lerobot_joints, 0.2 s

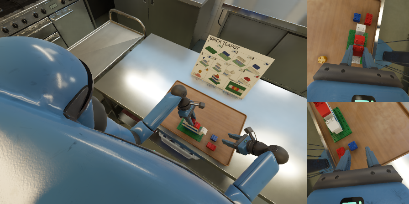R joints 16 3 96 38 -96 98, 485 -189 931, 19 59 -79, 95 -31 0, 46. L joints -11 4 104 32 -99 110, 452 27 967, 1 -53 -85, -100 -3 0, 31. Torso joints 787. Base. Camera 84 38 1696, 41 28 -87, 57 -82 0
{"right_j1.pos": 15.9, "right_j2.pos": 3.2, "right_j3.pos": 96.4, "right_j4.pos": 38.2, "right_j5.pos": -96.3, "right_j6.pos": 97.8, "right_grip.pos": 49, "left_j1.pos": -10.8, "left_j2.pos": 4.0, "left_j3.pos": 104.2, "left_j4.pos": 31.7, "left_j5.pos": -99.0, "left_j6.pos": 110.5, "left_grip.pos": 33, "t1.pos": 787.0, "forward.pos": 0.0, "left.pos": 0.0, "turn_left.pos": 0.0}

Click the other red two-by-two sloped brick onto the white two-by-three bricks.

{"right_j1.pos": 15.9, "right_j2.pos": 3.2, "right_j3.pos": 96.4, "right_j4.pos": 38.2, "right_j5.pos": -96.3, "right_j6.pos": 97.8, "right_grip.pos": 49, "left_j1.pos": -10.9, "left_j2.pos": 4.0, "left_j3.pos": 104.1, "left_j4.pos": 31.5, "left_j5.pos": -98.9, "left_j6.pos": 110.4, "left_grip.pos": 0, "t1.pos": 787.0, "forward.pos": 0.0, "left.pos": 0.1, "turn_left.pos": 0.0}
